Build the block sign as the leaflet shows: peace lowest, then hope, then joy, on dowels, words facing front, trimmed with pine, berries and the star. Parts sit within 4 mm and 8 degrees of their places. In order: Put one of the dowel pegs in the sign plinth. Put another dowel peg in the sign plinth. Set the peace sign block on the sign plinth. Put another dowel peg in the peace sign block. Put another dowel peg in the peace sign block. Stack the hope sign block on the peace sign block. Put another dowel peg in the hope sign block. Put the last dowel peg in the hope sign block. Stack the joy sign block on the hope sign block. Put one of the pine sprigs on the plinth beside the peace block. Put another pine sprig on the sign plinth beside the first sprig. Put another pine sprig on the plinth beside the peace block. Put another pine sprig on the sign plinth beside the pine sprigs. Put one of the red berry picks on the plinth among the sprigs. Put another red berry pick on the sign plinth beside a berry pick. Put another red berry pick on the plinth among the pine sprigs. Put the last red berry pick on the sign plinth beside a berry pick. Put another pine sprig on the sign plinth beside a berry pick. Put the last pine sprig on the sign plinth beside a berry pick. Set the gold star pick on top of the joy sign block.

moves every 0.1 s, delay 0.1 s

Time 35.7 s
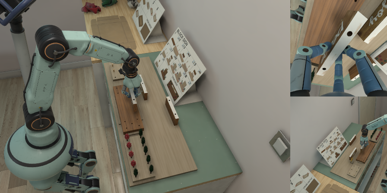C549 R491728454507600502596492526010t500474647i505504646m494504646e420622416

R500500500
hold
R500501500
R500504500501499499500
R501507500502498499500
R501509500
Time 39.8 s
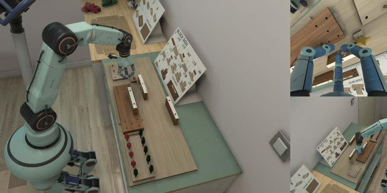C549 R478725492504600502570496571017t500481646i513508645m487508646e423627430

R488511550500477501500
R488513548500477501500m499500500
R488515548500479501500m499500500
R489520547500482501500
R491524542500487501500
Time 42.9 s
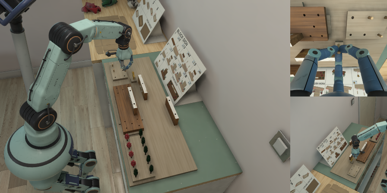C549 R476723502501600502526498596003t500491646i509505645m492505646e425632439

R515480441
R514486442
R513494446
R510505456
R506514469
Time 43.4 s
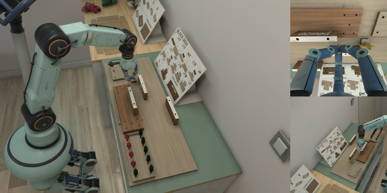C549 R484716472501600502526498596003t500491646i509505645m492505646e420623421

R503517484
R501514495
R501508500
hold
R500500500
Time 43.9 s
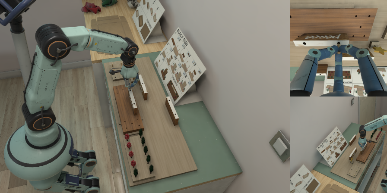C549 R485722466501600501526499596003t500491646i509505645m492505646e420623420

hold
R500501500
R500503500
R500504500
R500504500
R500505499
R500506499
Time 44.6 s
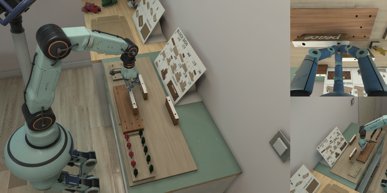C549 R485723466501600501526499596003t500491646i509505645m492505646e421623420

R500505500
hold
Ri487494492
R500500500
hold
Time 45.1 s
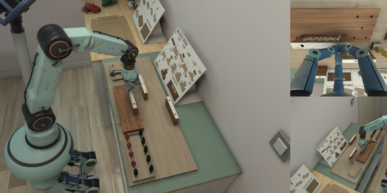C549 R485725465501600501526499596003t500491646i509505646m492505646e422623420

R500502500
R500505500
R500508500
R500508500
R500507500t500506497i491496495m509495495
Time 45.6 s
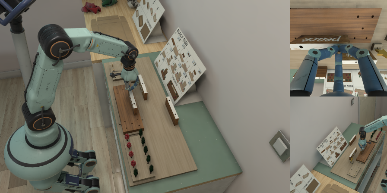C549 R485727465501600501526499596003t500491646i509505645m492505646e422624421

R500503500t500501499i498499499m502499499
R500500500t500498500i501501500m499501500
R500499500t500496500i503502500m497502500
Rt500493500i506503500m494503500
Rt500491500i509505500m491505500
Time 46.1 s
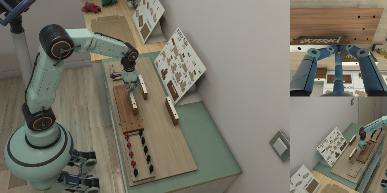C549 R485729465501600501526499596006t500490646i510506646m490506646e423624421

Rt500493501i506504501m493504501
Rm496502501
R500498500t500500501i500500501m500500501
R500491500
R499484502
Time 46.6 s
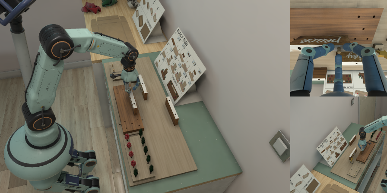C549 R485729465501600501526499596024t500480647i517510646m482510647e423624421

R496480508
R491481518
R483489533
R478498545
R475506552
